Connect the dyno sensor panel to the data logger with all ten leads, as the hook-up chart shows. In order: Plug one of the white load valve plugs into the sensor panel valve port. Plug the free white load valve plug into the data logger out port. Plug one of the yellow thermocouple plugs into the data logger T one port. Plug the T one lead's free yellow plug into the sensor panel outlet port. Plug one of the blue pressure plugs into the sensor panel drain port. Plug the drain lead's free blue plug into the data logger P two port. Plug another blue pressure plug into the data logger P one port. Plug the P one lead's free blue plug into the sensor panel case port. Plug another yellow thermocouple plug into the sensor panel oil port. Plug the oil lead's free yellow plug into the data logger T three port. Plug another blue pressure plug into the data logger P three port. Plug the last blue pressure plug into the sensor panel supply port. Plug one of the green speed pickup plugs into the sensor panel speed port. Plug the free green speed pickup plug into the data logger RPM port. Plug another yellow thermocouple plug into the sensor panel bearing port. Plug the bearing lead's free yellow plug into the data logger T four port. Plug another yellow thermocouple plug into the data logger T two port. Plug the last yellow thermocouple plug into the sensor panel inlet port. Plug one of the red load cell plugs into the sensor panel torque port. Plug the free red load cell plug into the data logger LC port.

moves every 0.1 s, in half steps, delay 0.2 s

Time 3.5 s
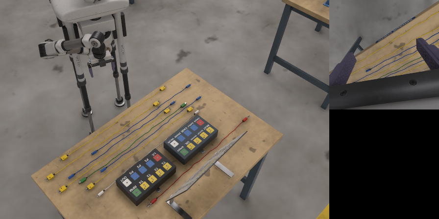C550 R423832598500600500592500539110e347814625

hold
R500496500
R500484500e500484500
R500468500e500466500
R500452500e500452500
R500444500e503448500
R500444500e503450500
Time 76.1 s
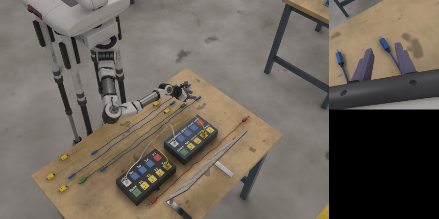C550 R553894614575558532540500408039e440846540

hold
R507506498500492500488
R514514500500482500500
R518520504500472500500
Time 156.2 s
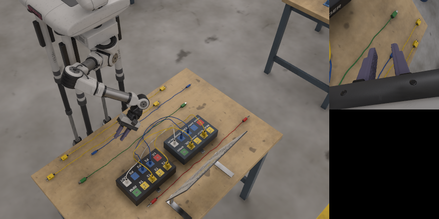C550 R446867514445566449423436500027e396789548

R445532525457544469500
R444538526457542469500
R442544525457542469500e469522509
R442554522459540471500e475526506
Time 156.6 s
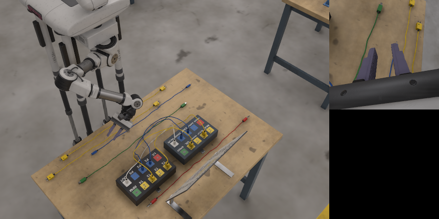C550 R435873519443562447418460541027e388794549

R444560515461534474500
R451566508473524482500
R459564499486512489500
R473552493496506496500
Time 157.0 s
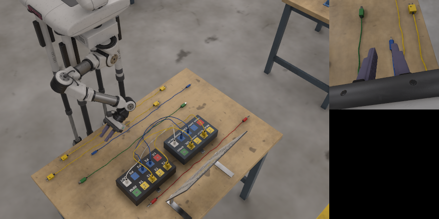C550 R425881524441559445426488566027e382801551

R482536493
R491518494
hold
hold
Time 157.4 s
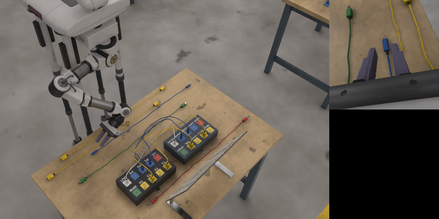C550 R418893523440558445432500573027e378808551

hold
R494510494
R489522489499498501500
R480534480
R477538478
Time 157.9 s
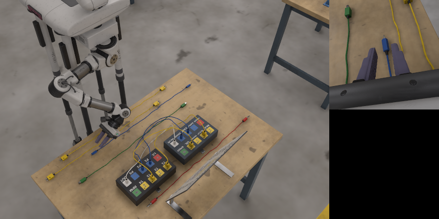C550 R417895523440558445432500573027e378809551

R478534479499500499500
R483526483
R489518489
R491512492
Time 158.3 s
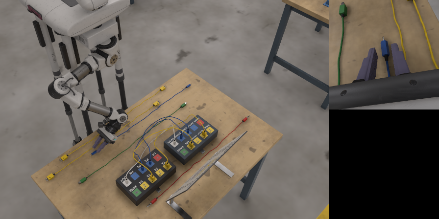C550 R413901519440557444431499573027e377812552

R494510494
R494508494
hold
hold
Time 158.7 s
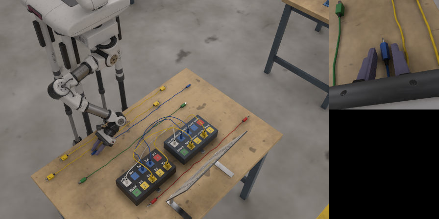C550 R411905517440557443431500573027e376813552

R497506497500500500473
hold
hold
hold
hold
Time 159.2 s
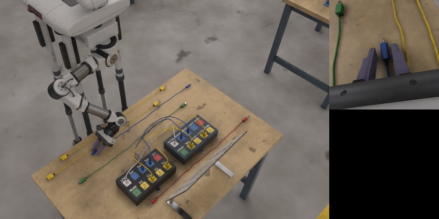C550 R411905517440557444431500573027e376813552

hold
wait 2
R507484498
R517458500
R527430490496502499500
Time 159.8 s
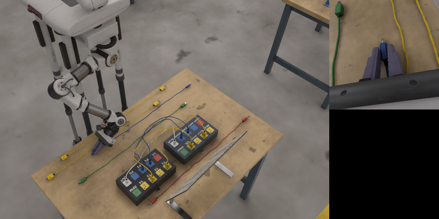C550 R410905517440557444432500573013e376813552

R532416476493506496500e509452503
R539410454483516486500e513456501
R543408439476524476500e510470501
R546412430468530469500
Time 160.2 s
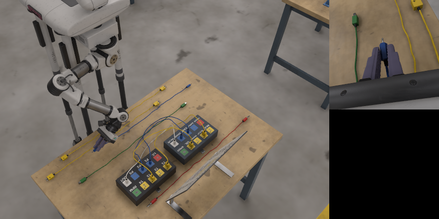C550 R416891513440556443433504574013e377807552

R547420429468532464500
R547436431475528454500
R549446436485522444500
R549456439495518436500
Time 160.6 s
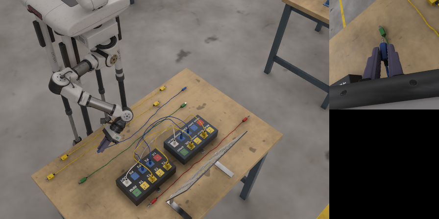C550 R425874500441559444455533583013e379803552

R552460441502516432500
R552466444510514432500
R554468447516512432500
R557470447522508432500
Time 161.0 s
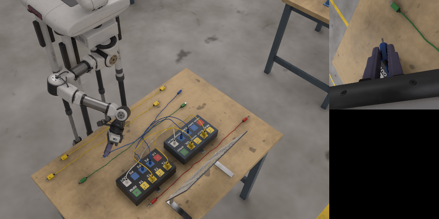C550 R435865488464579449485549586013e375807554

R563470447526504433500
R569472447530496437500
R574474447532488442500
R581480448530482443500
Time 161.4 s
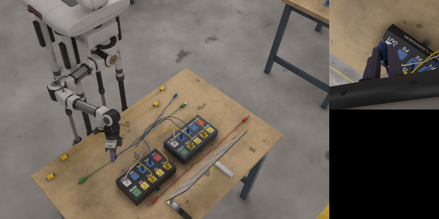C550 R447859477502594465510534593013e374817553

R588492452529480444500
R589520472526482450500
R581548495523484459500
R554572511514490474500
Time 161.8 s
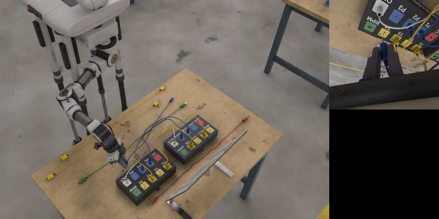C550 R464856467541590489506509599013e386825545

R527580515
R507578510
R500572506
R493566507500500500500
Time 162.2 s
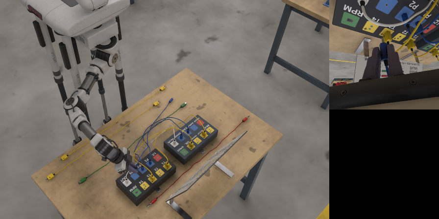C550 R473871469555583499501500600013e393837544

R485558513
R479534519
R479514522
R486500514
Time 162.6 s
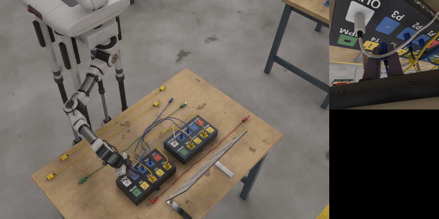C550 R471883471555583499501500600013e390845546

hold
R499500501
hold
hold
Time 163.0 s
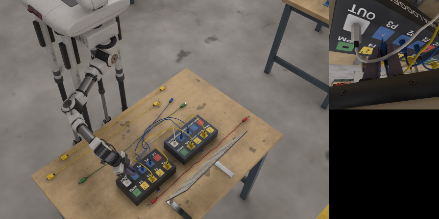C550 R469884473555583499501500600013e387846548

hold
hold
R501502501501502499500
R503504503
R503506503
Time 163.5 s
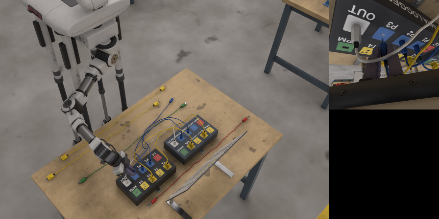C550 R469884473555583499501500600013e387846548

R501508501
R500516500
R500522500
R500526500503500500500
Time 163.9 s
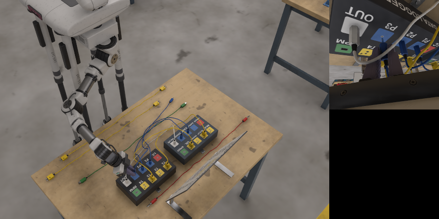C550 R470885474556583499502500600013e387847549

R499528499
R499534499501500501500
R499536499
R500534500
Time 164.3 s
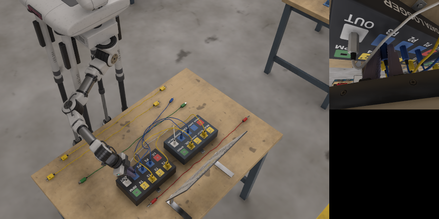C550 R470888474557582500502499600013e387849549

hold
R500516500
R499506499
R499500499
R499496499
